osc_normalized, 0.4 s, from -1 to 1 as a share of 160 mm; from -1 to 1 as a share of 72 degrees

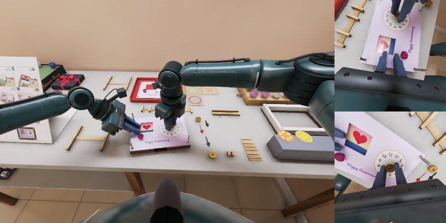R 463 -13 48, 1 0 -100, 78 -63 1, 22. L 448 113 44, 9 -64 -77, -99 -12 -1, 17. Base. Head 0 44. Camera 111 0 457, 72 0 -69, 0 -100 0

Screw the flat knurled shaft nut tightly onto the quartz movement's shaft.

[0.002, -0.001, -0.007, 0.000, 0.005, -0.076, 0.99, 0.000, 0.000, 0.000, 0.000, 0.000, 0.000, 0.68, 0.000, 0.000, 0.000, 0.000, 0.000]
